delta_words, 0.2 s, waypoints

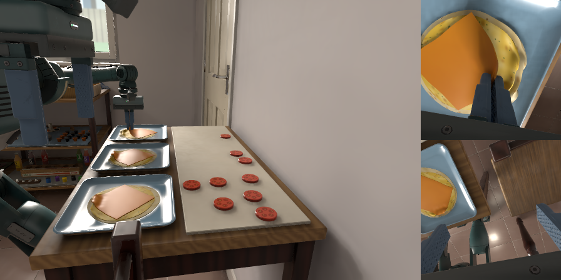R -176 77 302, -1 100 0, 5 0 -100, 110. L -312 272 977, -1 100 0, -98 -1 -19, 3. Base. Camera 310, 1 31 95, 100 -3 0

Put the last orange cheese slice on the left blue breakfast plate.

R right 0 L left 13 down 11 near 2 tipaway 0 close 3 B500500500
